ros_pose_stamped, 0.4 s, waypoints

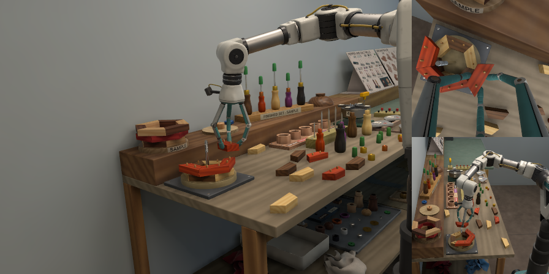R 600 -125 111, 14 -5 -99, -30 -95 0, 37, tips 0 -31 200, 19 11 198, -18 11 199. Base. Camera -88 832 403, 62 -75 -22, -78 -62 -7
pose: {position: {x: 0.6000, y: -0.1255, z: 0.1109}, orientation: {x: 0.985, y: -0.153, z: 0.073, w: 0.014}}
gripper: {position: 0.0367}
thumb: {thumb_x: 0.0000, thumb_y: -0.0314, thumb_z: 0.1995}
index: {index_x: 0.0185, index_y: 0.0114, index_z: 0.1983}
middle: {middle_x: -0.0181, middle_y: 0.0108, middle_z: 0.1987}
base: {forward: 0.0000, left: 0.0000, turn_left: 0.000}

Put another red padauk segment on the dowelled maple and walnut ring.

pose: {position: {x: 0.6145, y: -0.1093, z: 0.1026}, orientation: {x: 0.995, y: -0.066, z: 0.077, w: 0.004}}
gripper: {position: 0.0214}
thumb: {thumb_x: 0.0000, thumb_y: -0.0221, thumb_z: 0.1980}
index: {index_x: 0.0191, index_y: 0.0066, index_z: 0.1977}
middle: {middle_x: -0.0165, middle_y: 0.0035, middle_z: 0.1975}
base: {forward: 0.0001, left: -0.0001, turn_left: 0.000}
